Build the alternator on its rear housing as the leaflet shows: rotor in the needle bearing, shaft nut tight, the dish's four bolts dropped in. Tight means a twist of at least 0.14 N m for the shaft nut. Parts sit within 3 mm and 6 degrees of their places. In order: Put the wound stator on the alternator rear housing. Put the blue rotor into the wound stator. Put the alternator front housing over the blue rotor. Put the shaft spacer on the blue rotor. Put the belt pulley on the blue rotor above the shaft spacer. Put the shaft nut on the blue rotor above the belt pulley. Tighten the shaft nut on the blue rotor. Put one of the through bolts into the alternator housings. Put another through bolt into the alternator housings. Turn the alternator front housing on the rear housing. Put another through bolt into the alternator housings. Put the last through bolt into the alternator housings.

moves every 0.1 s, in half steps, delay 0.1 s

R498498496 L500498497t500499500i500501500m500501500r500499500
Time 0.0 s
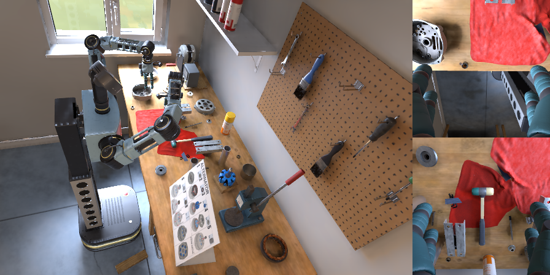C546 R500747521500600500466500594112t519434631i519566631m481566631r481434631e498704445 L457750586500600500534500406112t519566631i519434631m481434631r481566631e381708593

R512496474500506500500 L520508503489502484500t500488500i500512500m500512500r500488500
R535490441500518500500 L553524513472504461500
R557486413500528500500 L588538520455506440500t500489500i500511500m500511500r500489500
R567482397500534500500e514498410 L612544518449508428500t500489500i500511500m500511500r500489500e504640551
R570482393500534500500e508498408 L627542509453508426500t500489500i500511500m500511500r500489500e510614536
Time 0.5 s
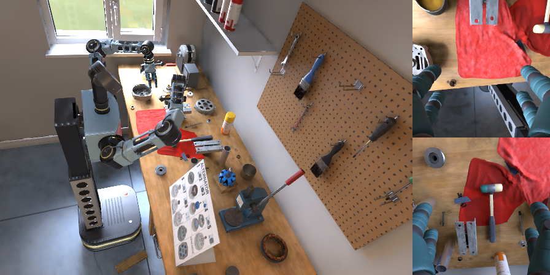C546 R506745512500600500475500597112t519434631i519566631m481566631r481434631e500704438 L466754588521596483530477407092t519553631i519446631m481446631r481554631e381718598

R571482388500536500500e504500410 L634538497459508425500t500489500i500511500m500511500r500489500
R571482385500536500500e500506414 L637532487465508430500t500489500i500511500m500511500r500489500
R571482385497536500500e497510422 L637528477473508434500t500489500i500511500m500511500r500489500
R571482388497536500500e495510428 L635524466478508437500t500489500i500511500m500511500r500489500
R570482390497536500500e493510434 L634520454482508441500t500495500i500511500m500511500r500489500
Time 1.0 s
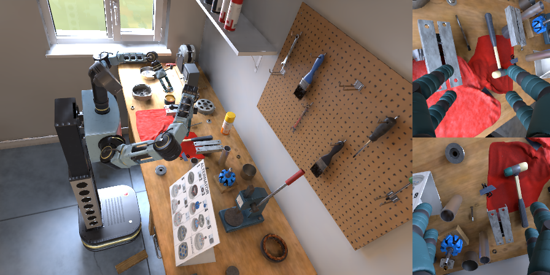C546 R521742490500600501500499600112t519434631i519566631m481566631r481434631e501705419 L494761587559568457504444417059t519536631i519461632m481461632r481539632e386739604

R557484410498528499500 L631516442488508447500t500495500i500505500m500505500r500495500
R532490442498518499500 L627512431492508451500t500497500i500505500m500505500r500495500
R514496473 L621508419498508453500t500495499i500506499m500506499r500494499
R503498490 L614506411501508456500t500490498i500515497m500515497r500485497
L607504404506506456500t500499500i500501500m500501500r500499500
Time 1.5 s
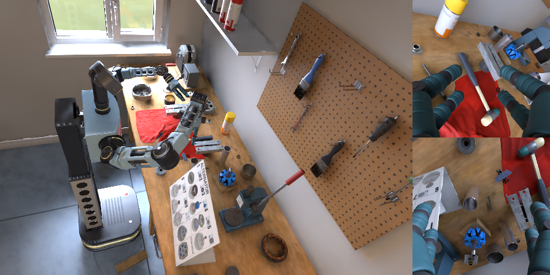C546 R530740476500600500516500599112t519434631i519566631m481566631r481434631e500707409 L521763574575541448478442422041t519529631i519471631m481471631r481529631e404761604

R500498497500500500500 L601502396512506459500
L594500388516508459500t500505501i500494501m500494501r500506501
L587498380522508459500
R497500498 L581498376526508460500
L575496374531508456500
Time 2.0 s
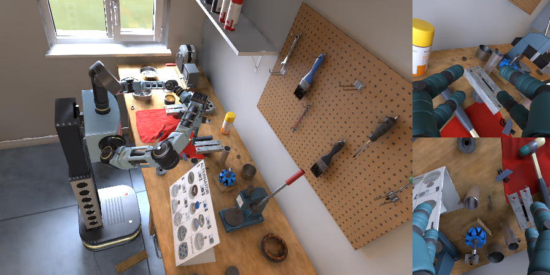C546 R531739476500600500516500599112t519434631i519566631m481566631r481434631e500707409 L542764553581524446458458419041t519529631i519471631m481471631r481528631e423773596

L569494371538508454500
L562494368546510450500
L546496391540508458500
L525496431
hold
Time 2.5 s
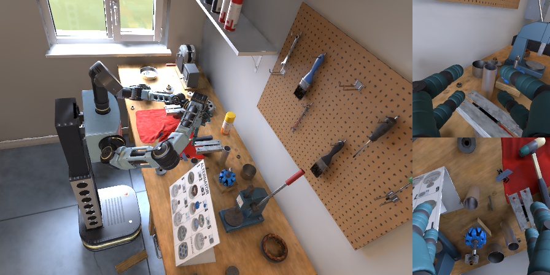C546 R530740476500600500516500599112t519434631i519566631m481566631r481434631e500707409 L555763528583513446446496416042t519529631i519471631m481471631r481529631e440777584

L499498492504500495500
hold
hold
hold
hold
hold
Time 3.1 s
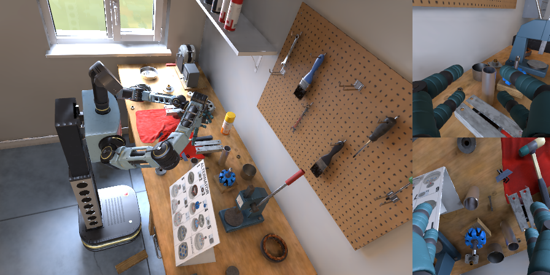C546 R530740476500600500516500599112t519434631i519566631m481566631r481434631e500707409 L556763526583512446445500416042t519529631i519471631m481471631r481529631e441778583

R496498499
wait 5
B500498500
B500497500
L497498498 B500496500
B500496500
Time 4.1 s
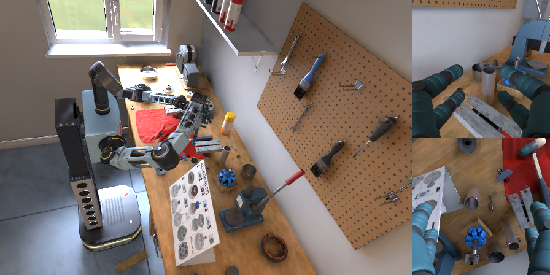C546 R530739475500600500516500599112t519434631i519566631m481566631r481434631e500707408 L556763526583512446445500416042t519529631i519471631m481471631r481529631e442778582

B500495500
B500493500
B500492500
B500492500
B500492500
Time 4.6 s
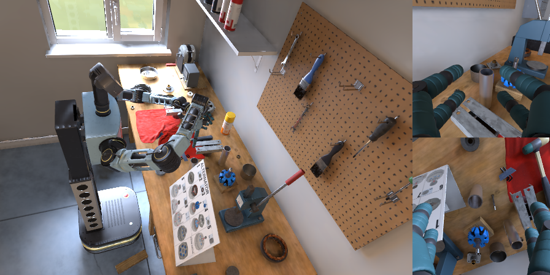C546 R532739472500600500516500599112t519434631i519566631m481566631r481434631e501707405 L557763522583512446445500416042t519529631i519471631m481471631r481529631e443778579

B500491500
B500490500
B500489500
B499489500
B499489500
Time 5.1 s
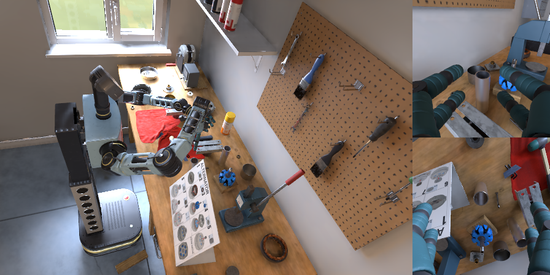C546 R533739467500600500516500599112t519434631i519566631m481566631r481434631e503707401 L559763518583512446445500416042t519529631i519471631m481471631r481529631e444778574

B500490500
B500489500
B500489500
B500489500
B500490500
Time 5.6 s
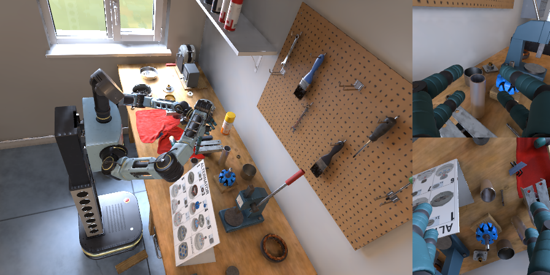C546 R535739462500600500516500599112t519434631i519566631m481566631r481434631e505707395 L561763512583512446445500416042t519529631i519471631m481471631r481529631e446778569

B500490500
B500491500
B500491500
B500492500
B500492500
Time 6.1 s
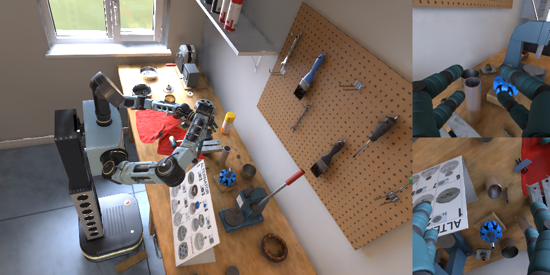C546 R537739457500600500516500599112t519434631i519566631m481566631r481434631e507707390 L563763507583512446445500416042t519529631i519471631m481471631r481529631e448778564

B500493500
B500494500
B500495500
B500496500
B500497500
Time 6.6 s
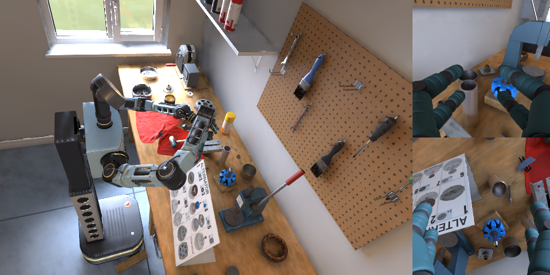C546 R538739454500600500516500599112t519434631i519566631m481566631r481434631e508707387 L564763504583512446445500416042t519529631i519471631m481471631r481529631e449778561

hold
hold
hold
hold
hold
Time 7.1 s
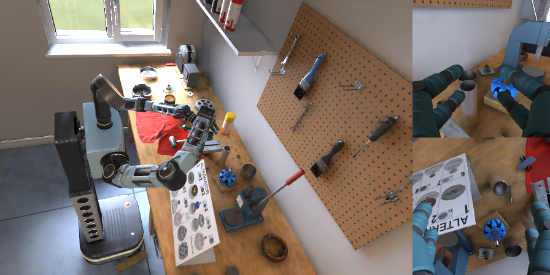C546 R538739453500600500516500599112t519434631i519566631m481566631r481434631e508707386 L564763504583512446445500416042t519529631i519471631m481471631r481529631e449778560

hold
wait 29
L509520466
L520542435498498499500
L528560408
L533564399
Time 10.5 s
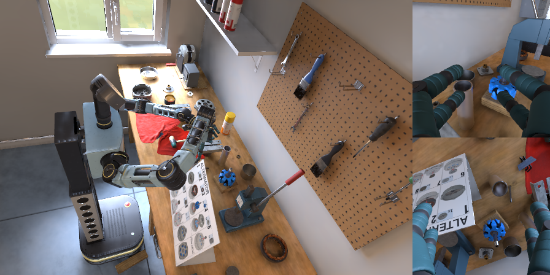C546 R538739453500600500516500599112t519434631i519566631m481566631r481434631e508707386 L566767498583512446446500416042t519529631i519471631m481471631r481529631e451779557

L532566396
L531566398
L531568398
L527564402502500501500
L519546429
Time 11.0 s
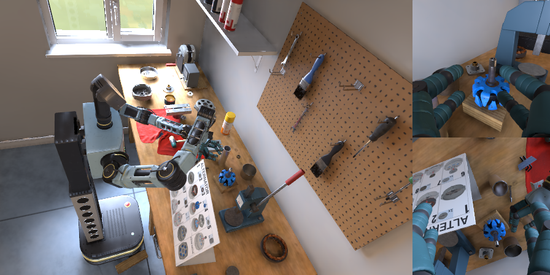C546 R538739453500600500516500599112t519434631i519566631m481566631r481434631e508706386 L574781477584511446446500416042t519529631i519471631m481471631r481529631e458785541

L508524461
hold
hold
hold
hold
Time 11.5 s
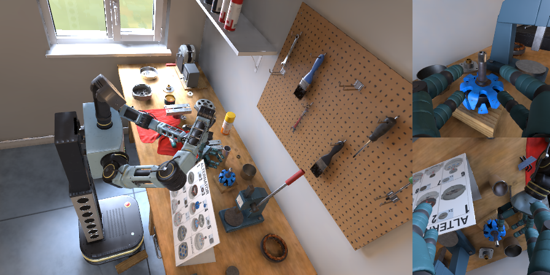C546 R538739453500600500516500599112t519434631i519566631m481566631r481434631e508707386 L576785470583512446446500416042t519529631i519471631m481471631r481529631e461786534

hold
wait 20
L499498502 B499500500
L505498504 B497500500
L509498507 B494500499
L515498509 B490500499
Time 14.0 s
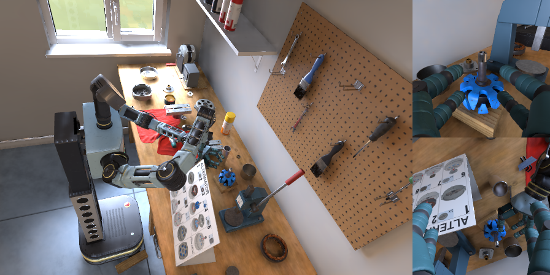C546 R538740453500600500516500599112t519434631i519566631m481566631r481434631e508707386 L576785470583512446446500416042t519529631i519471631m481471631r481529631e461786533

L519496512 B488500499
L523496513 B487500499
L527496514 B486500499
L531498516 B486500499
L526498515500498500500 B488500499
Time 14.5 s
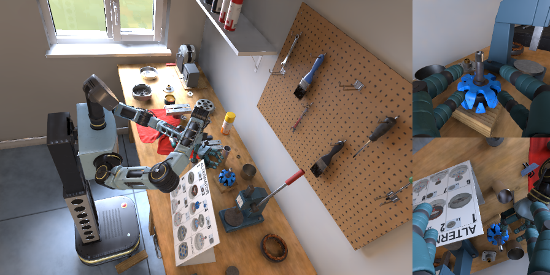C546 R531739450500600500516500599112t519434631i519566631m481566631r481434631e501706383 L575785469583512446445500416042t519529631i519471631m481471631r481529631e460779533

L521498516 B491500499
L514498511 B494500500
L508498509
L500498513 B499499498
L493498522500498500500 B500496495
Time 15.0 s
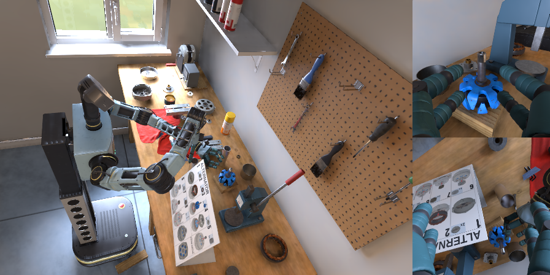C546 R528739449500600500516500599112t519434631i519566631m481566631r481434631e497707382 L576785470583512446446500416042t519529631i519471631m481471631r481529631e459774531

L488498526500496500500 B501494494
L488496519 B501495495
L491496511
hold
hold
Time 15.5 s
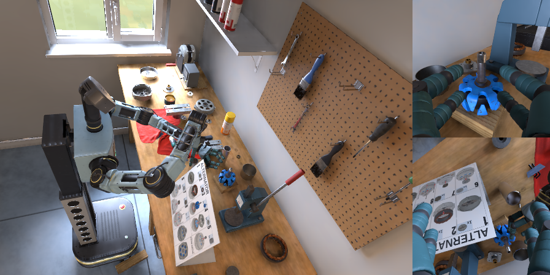C546 R529740444500600500518500598112t519434631i519566631m481566631r481434631e497707379 L576786470584512446446500416042t519529631i519471631m481471631r481529631e460774531

hold
hold
L495498496
hold
hold
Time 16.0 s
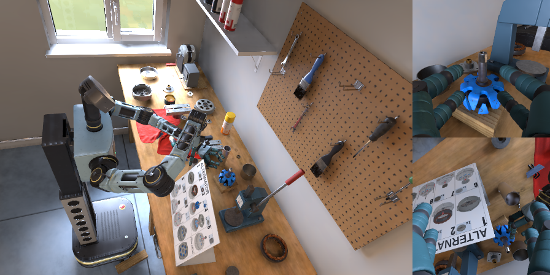C546 R529739445500600500518500598112t519434631i519566631m481566631r481434631e497707379 L576785470584512446446500416042t519529631i519471631m481471631r481529631e460774532

hold
hold
hold
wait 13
R485518461508512509500t500511500i500490500m500490500r500510500
R474538419515526517500t500512500i500488500m500488500r500512500
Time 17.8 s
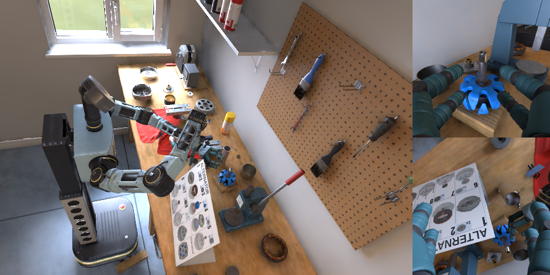C546 R529739445500600500518500598112t519434631i519566631m481566631r481434631e497707379 L576786470584512446446500416042t519529631i519471631m481471631r481529631e460774532

R465554385522536524500t500511500i500489500m500489500r500511500
R461560371522542527500t500510499i500490499m500490499r500510499
R459560370522544527500t500511500i500489500m500489500r500511500
R457560373519544527500t500511500i500489500m500489500r500511500
R457560376518544526500t500512500i500488500m500488500r500512500
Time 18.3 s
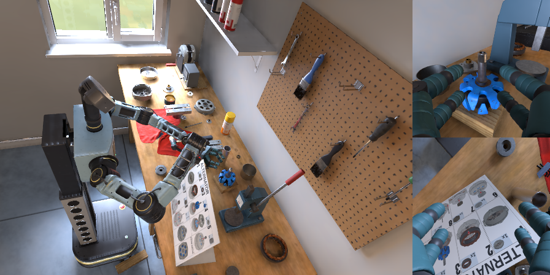C546 R523749425488598515541491591083t519451631i519550631m481550631r481450631e490719355 L576786470583512446446500416042t519529631i519471631m481471631r481529631e460774532

R457562376516546525500t500512500i500489500m500489500r500511500
R457562373513546525500t500512500i500489500m500489500r500511500
R457562373512548524500t500505500i500489500m500489500r500511500
R457562373510548523500t500505500i500495500m500495500r500505500
R457562373509548525500i500495500m500495500r500505500e393586465
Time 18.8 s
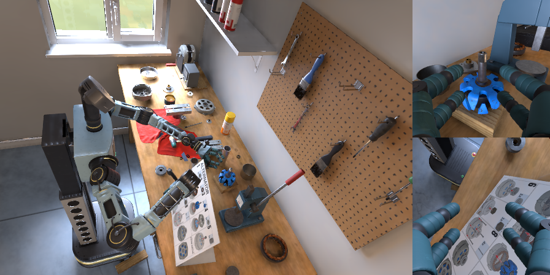C546 R515762399480592533569490572050t519468631i519535631m481535631r481465631e471738336 L576785470584512446446500416042t519529631i519471631m481471631r481529631e460774532

R455562375507550523500t500504499i500496499m500496499r500504499e396580478
R458560381506548522500t500509498i500486497m500486497r500514497e400560486
R469542416502534517500t500504499i500495499m500495499r500505499
R481522453t500498500i500501500m500501500r500499500
Rt500495501
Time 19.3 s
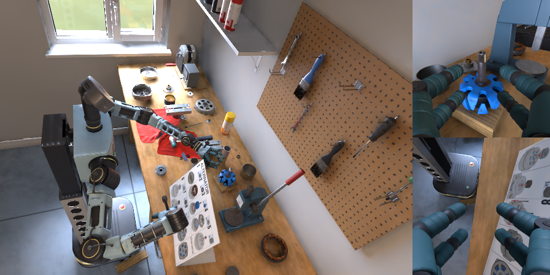C546 R507774375479586546590498544032t519476630i519524630m481524630r481476630e449753330 L576785470584512446446500416042t519529631i519471631m481471631r481529631e460774532

hold
R497500500
hold
L494496501
L494496505 B501501497
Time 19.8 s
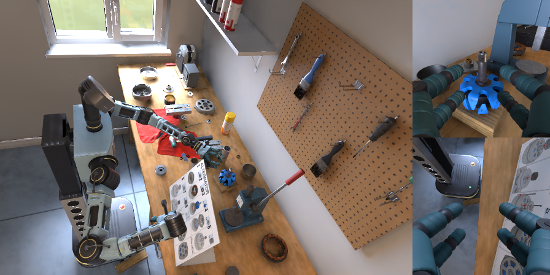C546 R506775373479586545591500542042t519471631i519529631m481529631r481471631e448753330 L576785470584512446446500416042t519529631i519471631m481471631r481529631e460774532

L493498509500498500500 B501502494
L492498514500496500500 B502504492
L491498518500494500500 B502505490
L487498523500492500500 B503506487
L488498526498492499500 B504507484
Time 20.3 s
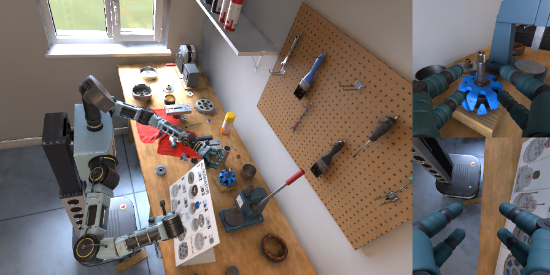C546 R505775372480586546592500540042t519471631i519529631m481529631r481471631e446753331 L576785470583512446445500416042t519529631i519471631m481471631r481529631e461775533

L487498530498490499500 B504508482
L486500535500490500500 B504509480
L483498538500488500500 B505509479
L484498541500488500500 B505510478
L485498542498488499500 B505510477
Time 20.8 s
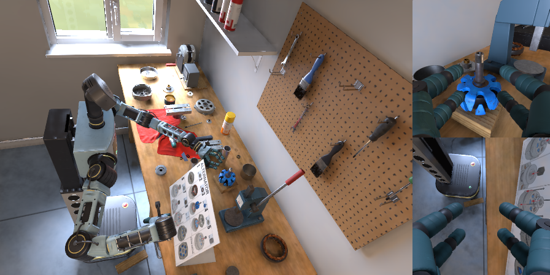C546 R500775370483586547594500533042t519471631i519529631m481529631r481471631e438753333 L576785469583513445445499416042t519529631i519471631m481471631r481529631e462783534

L485498542500488497500 B505510477
L484498543500488497500 B506510477
L484500541500488500500 B506510477
L484500541500488500500 B505510477
L485500539500488500500 B505510478
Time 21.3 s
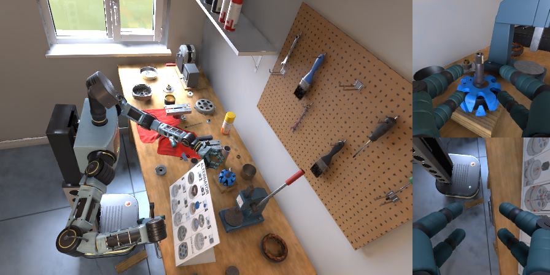C546 R494775368487586549597500525042t519471631i519529631m481529631r481471631e430753337 L576785469583512445445500417042t519529631i519471631m481471631r481529631e464790536

L483498538500488500500 B505509480
L486498535500488500500 B504508481
L488498531500490500500 B503507483
L489498527498492499500 B503507485
L490498525498494499500 B503506488
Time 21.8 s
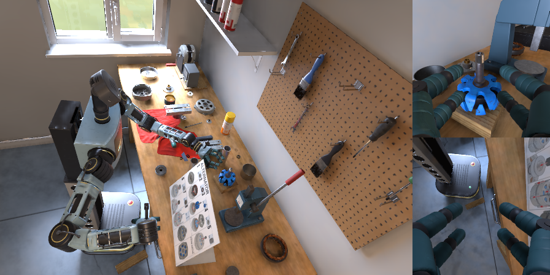C546 R489775367491586549598500518042t519471631i519529631m481529631r481471631e422753341 L576785469583513446445500416042t519529631i519471631m481471631r481529631e466795537

L493498522498494499500 B502504490
L493500515 B502503493
L494498508 B501502496
hold
hold
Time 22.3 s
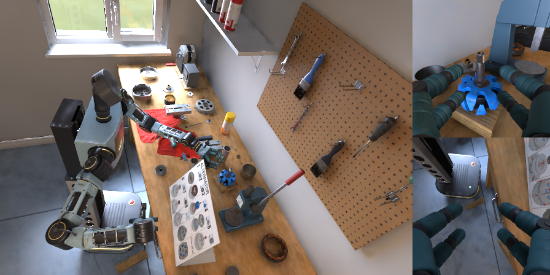C546 R487775367492586550599500515042t519471631i519529631m481529631r481471631e419753342 L576785469583512446446499416042t519529631i519471631m481471631r481529631e466797538

hold
hold
L520506490500504500500
L541512476500508500500
L560516465500510500500
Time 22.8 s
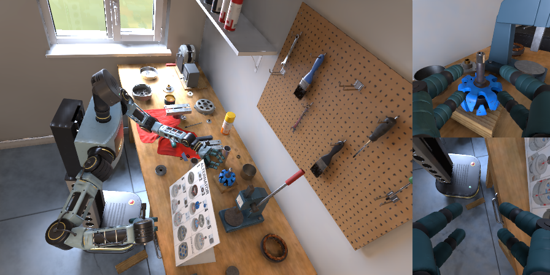C546 R486775367492587550599500515042t519471631i519529631m481529631r481471631e419753342 L577786469583512445445499417042t519529631i519471631m481471631r481529631e467796538

L562520462500510500500
L561518464500508500500
L554514469501506498500
L547508475
L537504481
